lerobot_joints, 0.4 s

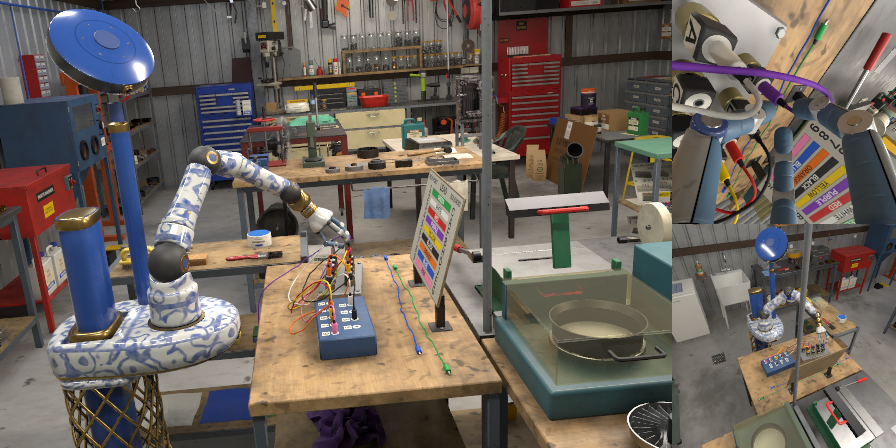R joints -71 40 -33 90 -27 29 75, 570 371 1041, 68 -5 -73, 73 -5 68, 20, tips 0 -17 147, 16 8 147, -17 9 147. Torso joints 579. Base. Camera 471 -1662 1685, 3 96 -27, 100 -6 -7
{"j1.pos": -71.2, "j2.pos": 40.4, "j3.pos": -33.1, "j4.pos": 90.3, "j5.pos": -26.7, "j6.pos": 29.3, "j7.pos": 74.7, "grip.pos": 14, "thumb_x.pos": 0.0, "thumb_y.pos": -16.8, "thumb_z.pos": 146.7, "index_x.pos": 16.5, "index_y.pos": 7.9, "index_z.pos": 147.3, "middle_x.pos": -16.6, "middle_y.pos": 8.9, "middle_z.pos": 147.4, "t1.pos": 578.6, "forward.pos": 0.0, "left.pos": 0.0, "turn_left.pos": 0.0}

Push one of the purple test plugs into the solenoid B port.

{"j1.pos": -82.4, "j2.pos": 29.9, "j3.pos": -36.8, "j4.pos": 94.0, "j5.pos": -28.3, "j6.pos": 41.3, "j7.pos": 78.4, "grip.pos": 13, "thumb_x.pos": 0.0, "thumb_y.pos": -17.4, "thumb_z.pos": 146.6, "index_x.pos": 15.0, "index_y.pos": 9.3, "index_z.pos": 147.0, "middle_x.pos": -15.8, "middle_y.pos": 8.5, "middle_z.pos": 147.2, "t1.pos": 579.2, "forward.pos": 0.0, "left.pos": 0.0, "turn_left.pos": 0.0}
